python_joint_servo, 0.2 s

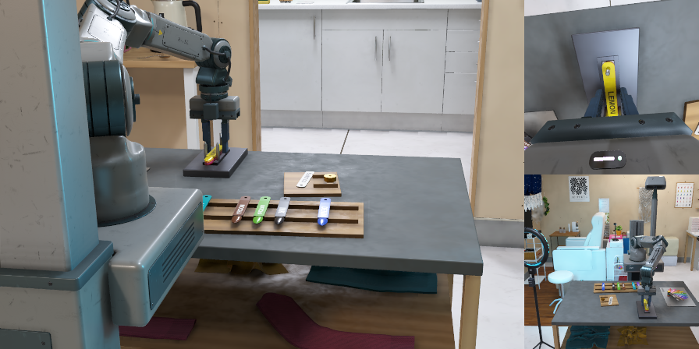R joints -23 76 -57 60 59 70 153, 728 -13 45, 0 0 -100, -2 -100 0, 31. Torso joints 566. Base. Camera -912 -427 508, 94 17 -30, 18 -98 -2
arm.servo_j([-0.398, 1.322, -0.993, 1.054, 1.038, 1.225, 2.676])
arm.gripper.move(0.031)
torso.move(0.566)
base.move(0.000, 0.000, 0.000)

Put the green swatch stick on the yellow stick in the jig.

arm.servo_j([-0.402, 1.327, -1.005, 1.054, 1.051, 1.231, 2.672])
